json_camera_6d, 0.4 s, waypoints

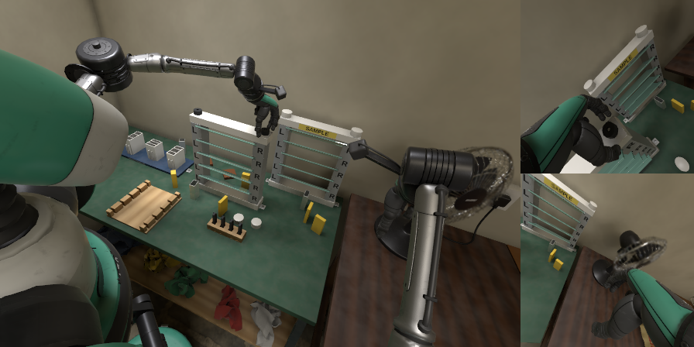R 263 96 506, -8 79 61, 64 -43 64, 66, tips 15 6 125, 23 87 126, 6 87 126, -10 40 66, -21 39 60. L 17 -144 804, -9 78 62, -59 46 -66, 53, tips 15 -13 124, 24 -81 125, 7 -81 125, -10 -41 66, -22 -39 59. Base. Camera 721, 10 -78 -62
{"right": {"position": [0.263, 0.096, 0.506], "rotation": [-0.766, -0.436, 0.472, 0.638, -0.429, 0.639], "gripper": 0.066, "thumb": [0.015, 0.006, 0.125], "index": [0.023, 0.087, 0.126], "middle": [0.006, 0.087, 0.126], "ring": [-0.010, 0.040, 0.066], "little": [-0.021, 0.039, 0.060]}, "left": {"position": [0.017, -0.144, 0.804], "rotation": [0.804, 0.426, -0.415, -0.588, 0.461, -0.665], "gripper": 0.053, "thumb": [0.015, -0.013, 0.124], "index": [0.024, -0.081, 0.125], "middle": [0.007, -0.081, 0.125], "ring": [-0.010, -0.041, 0.066], "little": [-0.022, -0.039, 0.059]}, "base": [0.000, 0.000, 0.000]}

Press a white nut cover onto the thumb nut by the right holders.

{"right": {"position": [0.263, 0.096, 0.506], "rotation": [-0.766, -0.436, 0.472, 0.638, -0.429, 0.639], "gripper": 0.065, "thumb": [0.015, 0.007, 0.125], "index": [0.024, 0.087, 0.126], "middle": [0.006, 0.087, 0.126], "ring": [-0.010, 0.040, 0.065], "little": [-0.021, 0.039, 0.060]}, "left": {"position": [0.020, -0.162, 0.770], "rotation": [0.824, 0.410, -0.391, -0.559, 0.475, -0.679], "gripper": 0.053, "thumb": [0.015, -0.012, 0.124], "index": [0.024, -0.081, 0.125], "middle": [0.007, -0.081, 0.125], "ring": [-0.010, -0.041, 0.066], "little": [-0.021, -0.039, 0.060]}, "base": [0.000, 0.000, 0.000]}
